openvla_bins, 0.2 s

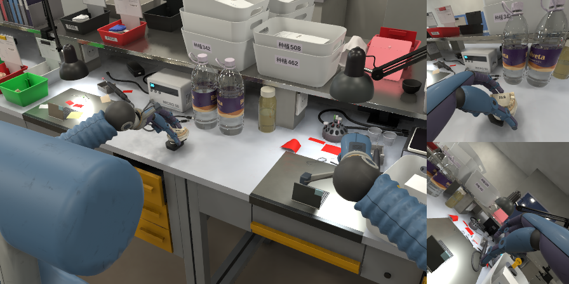R 319 56 1053, 21 38 90, 21 -92 33, 30, tips 15 9 144, 15 74 142, 2 34 80, -9 31 70. L -120 -26 1429, 67 55 50, 9 61 -79, 64, tips 16 0 143, 24 -78 143, 6 -80 143, -10 -36 58. Camera 810, -4 -83 -55

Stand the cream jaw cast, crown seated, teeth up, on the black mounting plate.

128 128 128 128 128 128 65 128 128 128 128 127 128 128 128 128 128 128 128 119 132 136 128 127 127 108 128 128 128 128 128 128 128 128 128 128 128 128
